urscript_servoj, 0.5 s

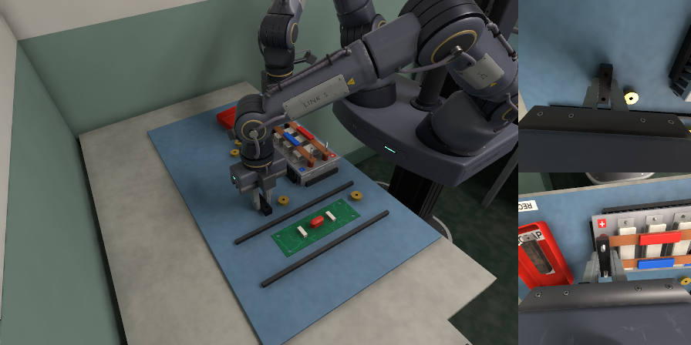R joints -15 25 0 111 -25 53 34, 409 -138 90, 0 0 -100, 3 100 0, 17. L joints -16 60 4 65 -25 64 -61, 585 42 25, 0 0 -100, -100 2 0, 17. Torso joints 453. Base. Camera 804 458 551, -34 -65 -68, -85 52 -6
servoj([-0.2684, 0.4410, 0.0071, 1.9326, -0.4332, 0.9169, 0.5947]) # right
rq_move(216) # right
servoj([-0.2728, 1.0531, 0.0650, 1.1321, -0.4379, 1.1109, -1.0580]) # left
rq_move(216) # left
set_torso([0.453])
set_base([0.000, 0.000, 0.0000])

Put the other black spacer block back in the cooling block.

servoj([-0.2689, 0.4389, 0.0078, 1.9324, -0.4317, 0.9198, 0.5942]) # right
rq_move(186) # right
servoj([-0.3262, 0.9437, 0.0303, 1.2240, -0.3902, 1.1242, -0.8493]) # left
rq_move(254) # left
set_base([0.000, 0.000, 0.0002])
